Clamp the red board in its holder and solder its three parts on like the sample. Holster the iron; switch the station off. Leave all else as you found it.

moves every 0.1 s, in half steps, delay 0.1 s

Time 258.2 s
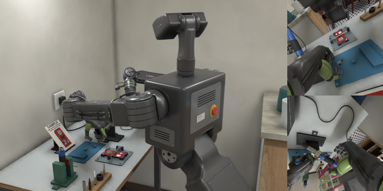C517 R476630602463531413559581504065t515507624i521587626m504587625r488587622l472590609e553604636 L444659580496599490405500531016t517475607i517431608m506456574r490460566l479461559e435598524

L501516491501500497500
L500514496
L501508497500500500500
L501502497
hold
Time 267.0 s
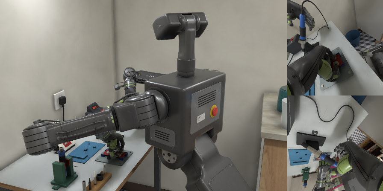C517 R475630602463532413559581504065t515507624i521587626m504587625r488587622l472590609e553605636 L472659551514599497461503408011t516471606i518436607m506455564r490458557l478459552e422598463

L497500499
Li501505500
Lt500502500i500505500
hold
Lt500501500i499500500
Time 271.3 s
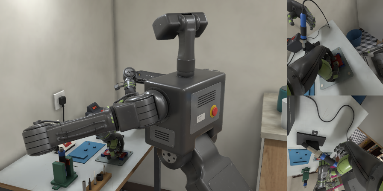C517 R475630602463532413559581504065t515507624i521587626m504587625r488587622l472590609e553605636 L473659551514599497464503407010t517472606i518437607m507456568r490459560l478460554e422599463

hold
L499498498
Lt501495500i500504500m500500506r500501506l500501505
hold
Li499505500
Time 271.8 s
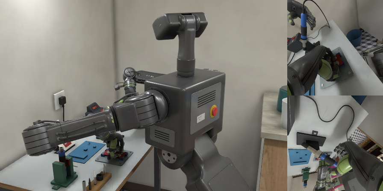C517 R475630602463532413559581504065t515507624i521587626m504587625r488587622l472590609e553605636 L472659551514599498464503407007t517470606i519439608m507456571r490460563l478461557e422598462

Lt500502500i500505501
Li500504500
Lt500499499i500500499
Lt500495498i500502498m500500498r500500498l501500499
Lm500500497r500500497l501500497
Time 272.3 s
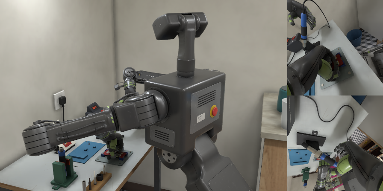C517 R475630602463532413559581504065t515507624i521587626m504587625r488587622l472590609e553605636 L472659551514599497464503407006t517470607i518443607m507456574r490460566l478461559e422598462

Lm500500497r500500497
Li501504498m500500497r500500497l501500497
Lm500500497r500500497
L502494499m500500497r500500497l500500498
L502490499
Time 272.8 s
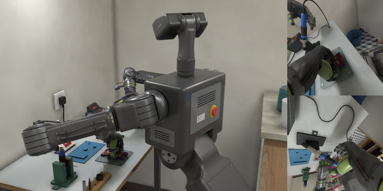C517 R475630602463532413559580504065t515507624i521587626m504587625r488587622l472590609e553605636 L472659550514599497464503407004t518468607i519441608m507456569r490460561l479461555e422598462

Lm500500497r500499498l500499498
hold
L502498499
Lm500500499r500499499l500499499
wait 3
L499498498500496500500
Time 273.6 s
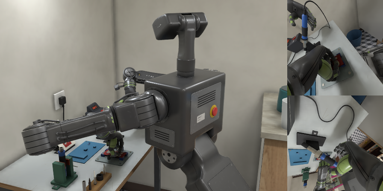C517 R475630602463532413559581504065t515507624i521587626m504587625r488587622l472590609e553605636 L472658551514599497464503407004t518468607i519441608m507456565r490459558l478459552e422598462

L499500496500494500500
L499504496498496501500
L499504498498496501500
L502504499
hold
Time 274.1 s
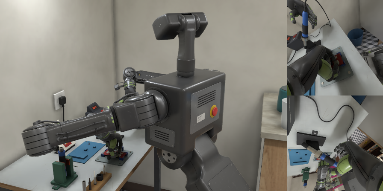C517 R475630602463532413559581504065t515507624i521587626m504587625r488587622l472590609e553605636 L472659550514599497467502405004t518468607i519441608m507456565r490459558l478459552e422598462

L506500500
hold
L506500500
hold
L504500500
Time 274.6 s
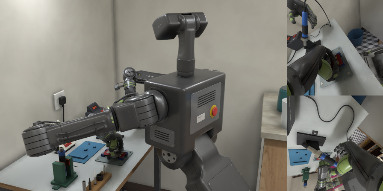C517 R475630602463532413559580504065t515507624i521587626m504587625r488587622l472590609e553605636 L472659550514599497468502405004t517468607i519441608m507456565r490459558l478459552e422599462

Lt500498499i500503499r500499500
Lt500499500i500501500
Lt500501500i500499500r500501500
Lt500504501i500496500r500501500
Lt500505501i500495500
L502500499
Lt500503500i499497500
Lt500502499
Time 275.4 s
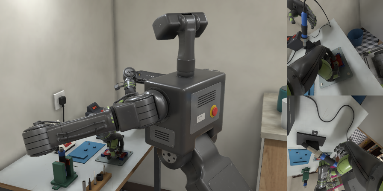C517 R475630602463532413559581504065t515507624i521587626m504587625r488587622l472590609e553605636 L473659551514599497467502405010t517472607i518437608m507456565r491459558l478459552e422599462

Lt500502499
Lt500501500i500499501
Lt500499500
hold
Li500498501
L502496499
L502480499
L499462503501496502500
